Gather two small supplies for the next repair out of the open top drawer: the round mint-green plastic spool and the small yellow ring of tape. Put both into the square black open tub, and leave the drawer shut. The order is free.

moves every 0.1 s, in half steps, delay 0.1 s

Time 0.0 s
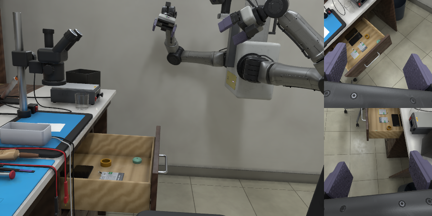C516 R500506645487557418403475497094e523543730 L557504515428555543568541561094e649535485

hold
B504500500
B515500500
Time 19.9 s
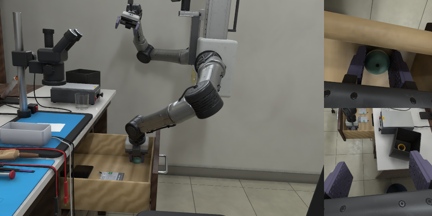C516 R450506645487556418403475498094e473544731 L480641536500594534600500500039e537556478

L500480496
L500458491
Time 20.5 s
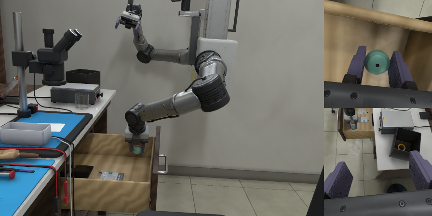C516 R450506645487556418403475498094e473544731 L479624532500594534600500500039e543548476

L494474504
hold
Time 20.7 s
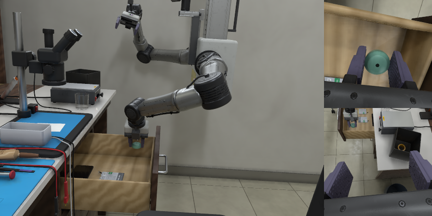C516 R450506645487556418403475498094e473544731 L479621533500594534600500500039e543547476

hold
hold
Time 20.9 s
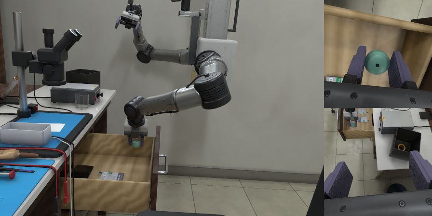C516 R450506645487557419403475498094e473544731 L478621533500594534600500500039e543547476

hold
hold
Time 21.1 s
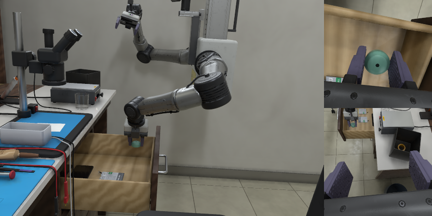C516 R450506645487556418403475498094e473544731 L479621533500594534600500500039e543547476

L494480504
L487456509
L476430515495500502500
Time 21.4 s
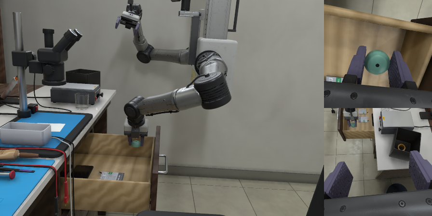C516 R450506645487557419403475498094e473544731 L478618534500594534600500500039e543547476

L465414524490500508500
L461410528481502513500
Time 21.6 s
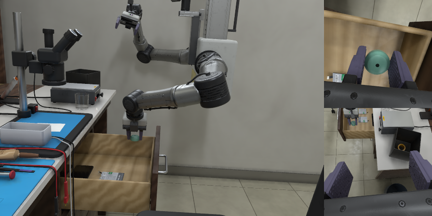C516 R450506645487556418403475498094e473544731 L476612535499594533600501500039e542546476

L459412528472504518500e455498508
L457414527469504521500e444496512
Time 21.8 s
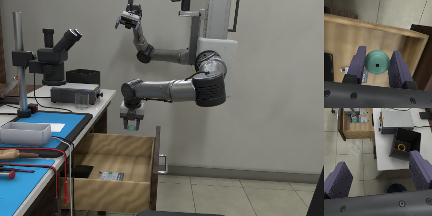C516 R450506645487556418403475498094e473544731 L472602538495596527600505499039e539546477

L456412529470506524500e434498519
L454410534470506522500e424498523
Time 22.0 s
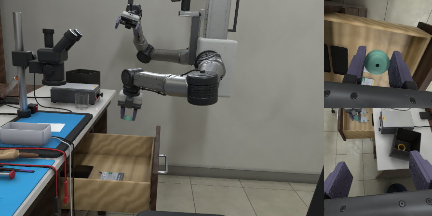C516 R450506645487556419403475498094e473544731 L466590541485598513599515496039e530546479

L450408539473506521500e414492529
L446410546482508516500
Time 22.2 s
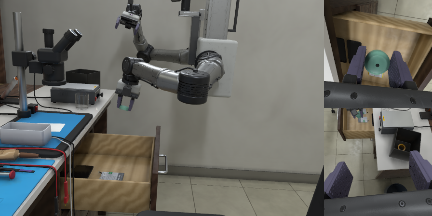C516 R450506645487556418403475498094e473543731 L462583544480598505598521493039e525546480

L445412550491510509500
L442416555498510505500
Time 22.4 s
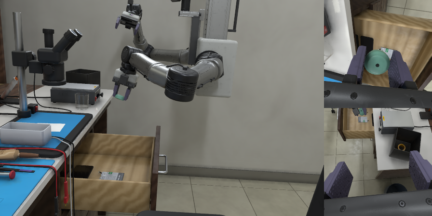C516 R450506645487557419403475498094e473544730 L455571550473596498595527487039e511543486

L440424560500510504500
L436434568504510502500
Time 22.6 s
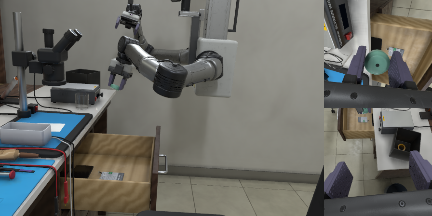C516 R450506645487557419403475498094e473544730 L451564554471596498595528484039e506542489

L434442573508510497500
L430454578509512495500
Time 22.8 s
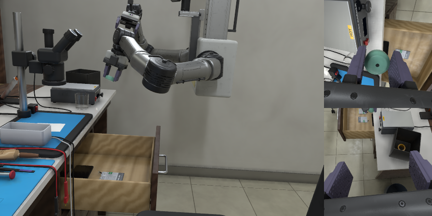C516 R450506645487557419403475498094e473544730 L442555564471596501594528480039e493539499

L428466581507512494500
L427476583505510494500
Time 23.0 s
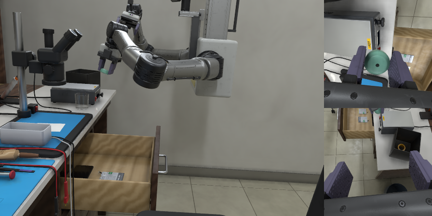C516 R450506645487557419403475498094e473544730 L434550572474596505594527477039e484537508

L424482584502510495500
L421490583498508495500
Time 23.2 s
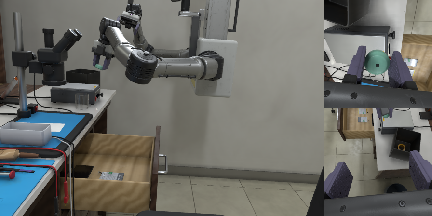C516 R450506645487557419403475498094e473544730 L426547581477597508593524474039e477535518

L420500580496506498500
L421510576
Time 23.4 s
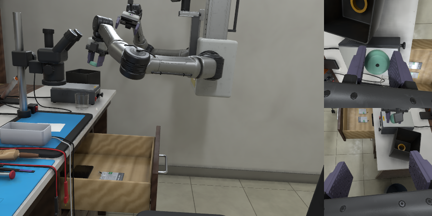C516 R450506645487557419403475498094e473544730 L418546590479598507593522471039e471533528

L427520568
L443520553
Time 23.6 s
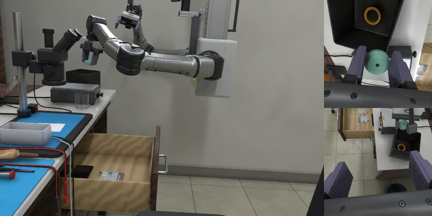C516 R450506645487557419403475498094e473544730 L412547596479598507593522470039e469533533

L459516536
L479508517
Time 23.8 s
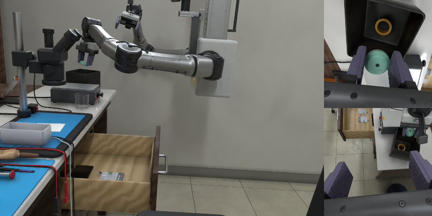C516 R450506645487557419403475498094e473544730 L405549603479598507593522470039e466532542

L492504503500500500500
hold
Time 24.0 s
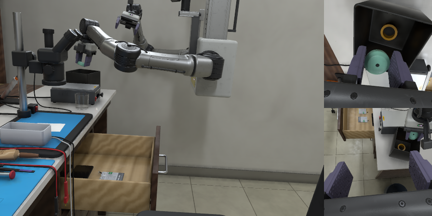C516 R450506645487557419403475498094e473544731 L403550605479597507593522470039e465532545

hold
L503516499502500495500
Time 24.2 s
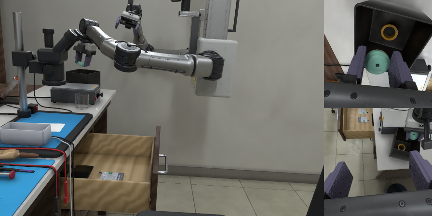C516 R450506645487556418403475498094e473544731 L402550605479598507593522470039e465532545

L503532497503500488500
L505546498507502479500
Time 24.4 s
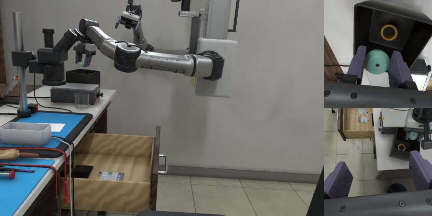C516 R450506645487556419403475498094e473544731 L403553605482598508593520470039e465534545

L507554499510502474500
L506558501511502472500
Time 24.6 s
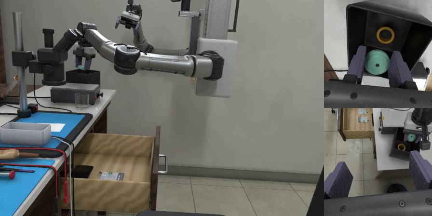C516 R450506645487556418403475498094e473544731 L403556605488599510594515470039e465536545

L504560500510502474500
L504562502
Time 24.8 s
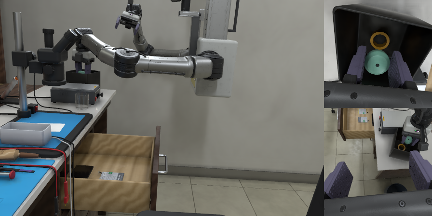C516 R450506645487557419403475498094e473544731 L404564605501599515595504470039e464541547

L502562501502500495500
L501554498
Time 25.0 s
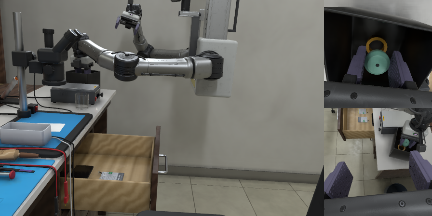C516 R450506645487557419403475498094e473544731 L404571605505599516595500469039e464545547

L501538498
L500518500
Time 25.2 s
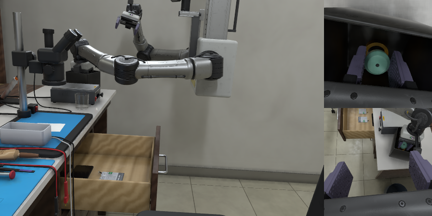C516 R450506645487557419403475498094e473544731 L404576604506598517595500469039e465547547

hold
L498500499
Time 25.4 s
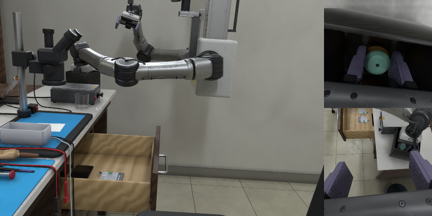C516 R450506645487556419403475498094e473544731 L404578605505598517595500469039e465548547

hold
hold
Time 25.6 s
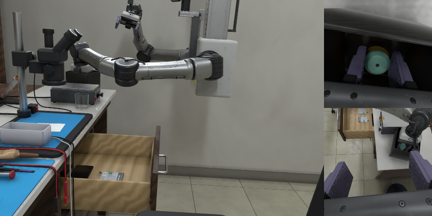C516 R450506645487556418403475498094e473544731 L404578604505598517595500469039e465548547

L500500500500500500527
hold
hold
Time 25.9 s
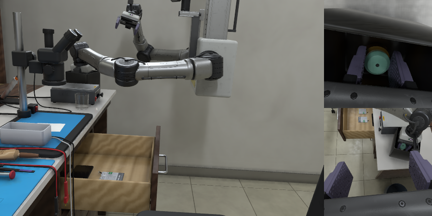C516 R450506645487556418403475498094e473544731 L404578604505598517595500469040e465548547

hold
hold
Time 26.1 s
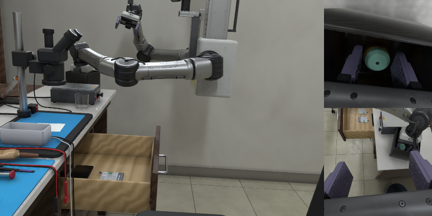C516 R450506645487556418403475498094e473544731 L404578604505598517595500469054e465548547

hold
L500496500
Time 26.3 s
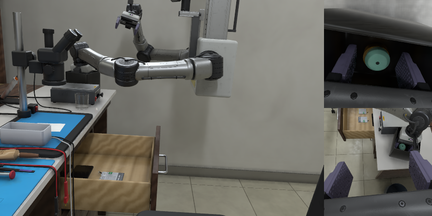C516 R450506645487556418403475498094e473544731 L404578604505598517595500469066e465548547

L502480501
L501458503
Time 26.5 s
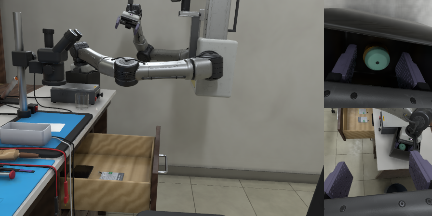C516 R450506645487556419403475498094e473544731 L404576604505598517595500469066e465547547

L498432504499500506500
L496418505501498512500
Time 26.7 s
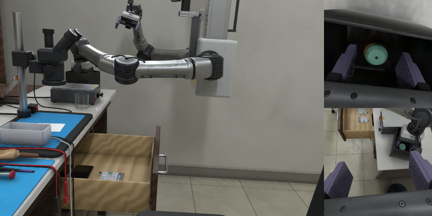C516 R450506645487556418403475498094e473544731 L404571605505598517595501469066e465545547

L496420505503498521500
L497432507505498528500
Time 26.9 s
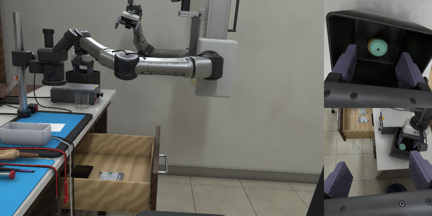C516 R450506645487556418403475498094e473544731 L404560605496598518595509470066e465539546

L500450511504498524500
L500464511503498517500
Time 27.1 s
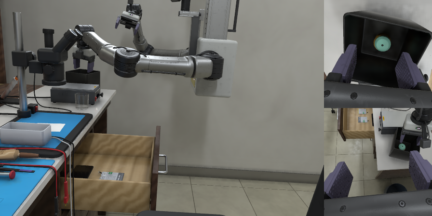C516 R450506645487556418403475498094e473544731 L404556606488597519594517471066e465537544

L499480508
hold
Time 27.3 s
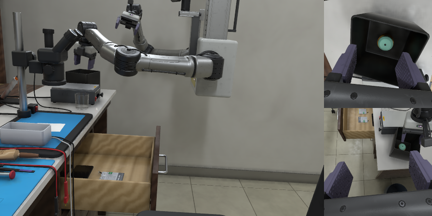C516 R450506645487556418403475498094e473544731 L403552607483597520593522472066e465535543

hold
hold
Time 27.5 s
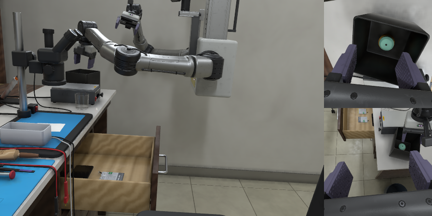C516 R450506645487556418403475498094e473544731 L403552607483597520593522472066e465535543

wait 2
L506492483
L513484462
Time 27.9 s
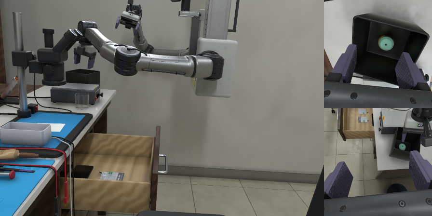C516 R450506645487557419403475498094e473544731 L404552607483597520593522472066e466535542

L519466434
L521454415
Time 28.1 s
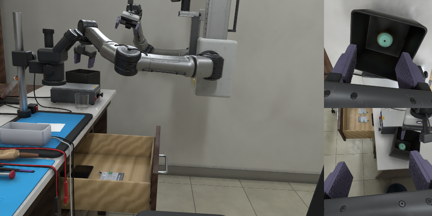C516 R450506645487557419403475498094e473544731 L405550602483597520593522472066e467534537

L521444406
L521444406500500500500
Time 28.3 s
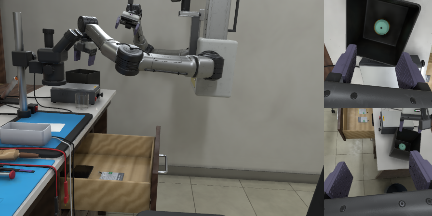C516 R450506645487556418403475498094e473544731 L408544592483597520593522472066e471532530

L521444404
L523444405e541460438
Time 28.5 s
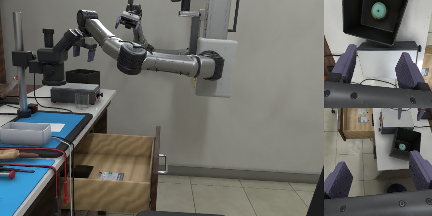C516 R450506645487556418403475498094e473544731 L410538582483596520593522472066e474530523

L529452401495496502500
L537460400487492505500
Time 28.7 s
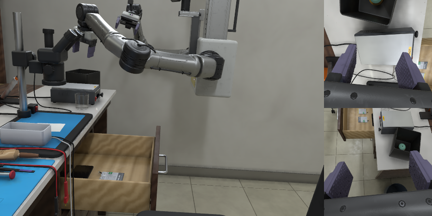C516 R450506645487556418403475498094e473544731 L412533574483596520593522472066e476527520

L544474408480488511500e547494440
L550484415476482515500e549500441
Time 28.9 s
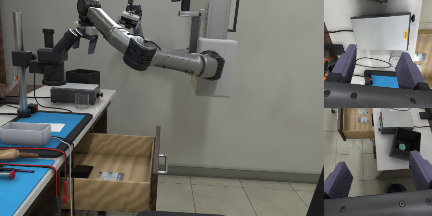C516 R450506645487556418403475498094e473544731 L416529563480597515594523473066e482524513

L560498417477480516500e561504433
L570508418482480511500e569512430
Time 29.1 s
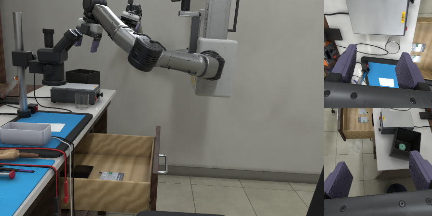C516 R450506645487556418403475498094e473544731 L422527552472596503594527478066e490525503

L580516420492480499500e572518434
L587524425500480485500e570518442
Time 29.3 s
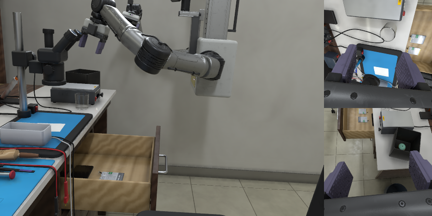C516 R450506645487556418403475498094e473543731 L430528543469595495594530484066e498526496

L591534434503480475500e566518451
L593538439502480470500e569516454
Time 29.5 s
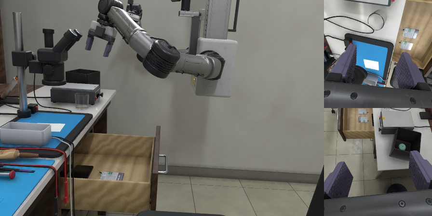C516 R450506645487556418403475498094e473544731 L437530537474596494596526489066e502527493

L594542444502486477500e581516453
L593544445501492487500
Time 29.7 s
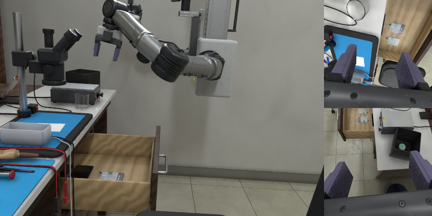C516 R450506645487556418403475498094e473544731 L448534531484598493599516496066e510529488

L594548448
L592550452499500497500
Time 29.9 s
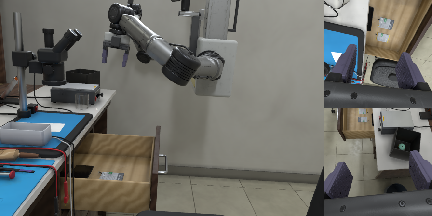C516 R450506645487556418403475498094e473544731 L460540523489599493599511500066e525533480

L591552455
L590554457
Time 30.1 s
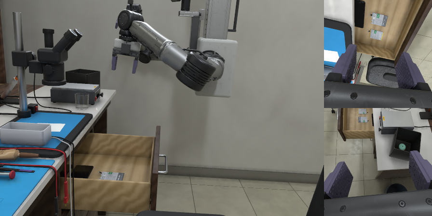C516 R450506645487556418403475498094e473544731 L470546518489599493599511499066e538535477

L589556459
L589556459
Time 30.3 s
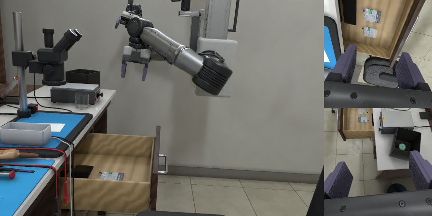C516 R450506645487556418403475498094e473544731 L477550515489599493599511499066e545536476

L589558459
L587560458e629510515
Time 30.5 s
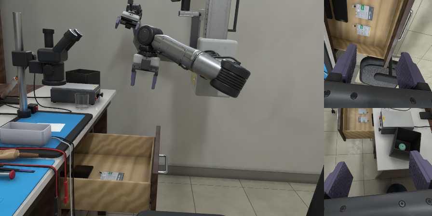C516 R450506645487556418403475498094e473544731 L489558509489599493599511499066e566537475

L584562459
L584564461
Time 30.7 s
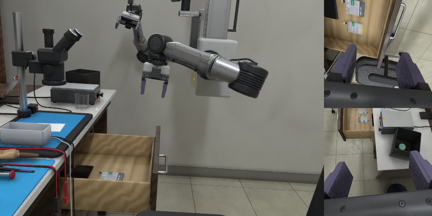C516 R450506645487556418403475498094e473544731 L498565505490599493599510499066e580538478

L584566461
L581570462
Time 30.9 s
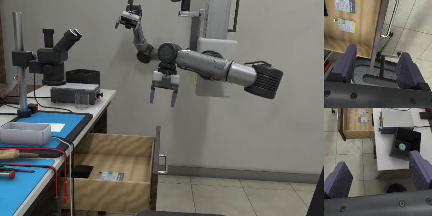C516 R450506645487556418403475498094e473544731 L505570501490599493599510499066e587538480

L577576465e596506550
L570580466e581510548
